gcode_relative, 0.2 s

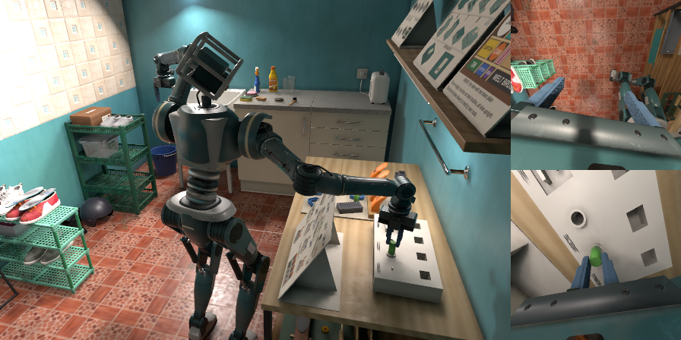R 18 -749 119, 1 1 -100, -5 -100 -1, 20. L 314 475 411, 0 0 -100, 0 -100 0, 110. Base. Camera -1070 -838 870, 79 45 -43, 49 -87 -3

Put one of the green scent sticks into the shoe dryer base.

T1 G91 G1 X-0.3 Y-0.2 Z-4.5 A-0.2 B0.5 C0.1 S0.2
